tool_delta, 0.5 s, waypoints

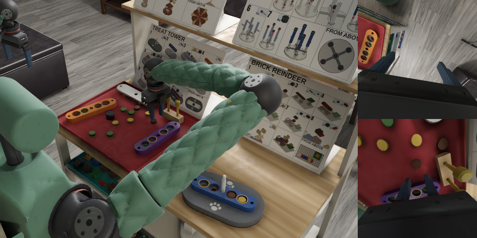R -80 924 1236, 0 100 -1, 76 1 65, 35. L -640 763 1384, 0 100 0, -86 0 52, 110. Camera 989, 1 61 79, 100 -1 0

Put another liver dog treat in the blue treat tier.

R526504507499500502500 L500499499500500500500
